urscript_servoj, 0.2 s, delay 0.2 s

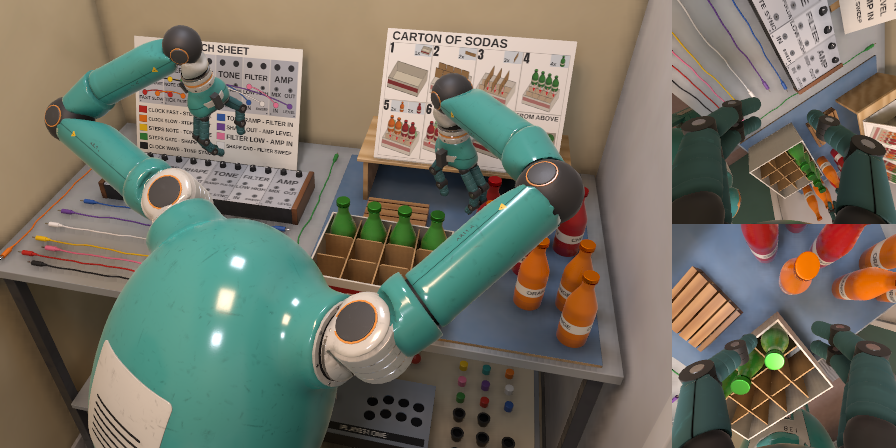R joints 141 53 -90 93 -71 91 -15, 521 -83 215, 13 -9 -99, -13 -99 7, 58, tips 0 -38 146, 12 37 147, -12 37 147. L joints 144 124 -69 136 -57 106 46, 292 352 278, 28 -2 -96, 96 -4 28, 49, tips 0 34 145, 12 -32 147, -12 -33 146. Torso joints 392. Base. Camera -357 -602 955, 55 54 -63, 69 -72 -2
servoj([2.4524, 0.9245, -1.5781, 1.6159, -1.2340, 1.5901, -0.2692]) # right
rq_move(138) # right
set_thumb([0.000, -0.038, 0.146]) # right
set_index([0.012, 0.037, 0.147]) # right
set_middle([-0.012, 0.037, 0.147]) # right
servoj([2.5193, 2.1721, -1.2050, 2.3677, -0.9869, 1.8494, 0.8014]) # left
rq_move(155) # left
set_thumb([0.000, 0.034, 0.145]) # left
set_index([0.012, -0.032, 0.147]) # left
set_middle([-0.012, -0.033, 0.146]) # left
set_torso([0.392])
set_base([0.000, 0.000, 0.0000])

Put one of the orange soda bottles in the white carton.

servoj([2.3583, 0.9451, -1.5761, 1.3901, -1.2392, 1.5575, -0.6274]) # right
servoj([2.5176, 2.1743, -1.2076, 2.3694, -0.9885, 1.8474, 0.7996]) # left
set_index([0.012, -0.033, 0.146]) # left
